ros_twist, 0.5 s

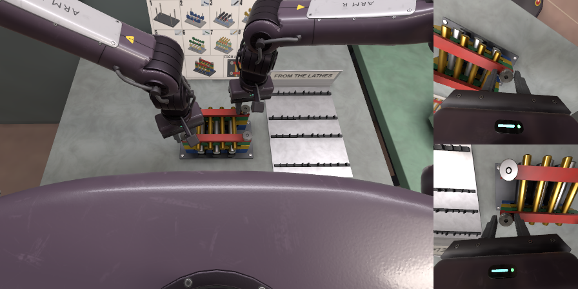R 452 -91 133, 0 0 -100, -14 99 0, 37. L 360 91 132, 0 0 -100, -38 92 0, 37. Base. Head 0 68. Camera 113 -1 677, 37 0 -93, 0 -100 0

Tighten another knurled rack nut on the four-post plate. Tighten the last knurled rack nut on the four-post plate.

right_twist: {linear: {x: 0.000, y: -0.001, z: -0.001}, angular: {x: 0.00, y: 0.00, z: 1.37}}
right_gripper: {position: 0.037}
left_twist: {linear: {x: 0.001, y: 0.000, z: -0.001}, angular: {x: 0.00, y: 0.00, z: 1.37}}
left_gripper: {position: 0.038}
cmd_vel: {linear: {x: 0.000, y: 0.000}, angular: {z: 0.000}}
head: {pan: 0.00, tilt: 0.00}
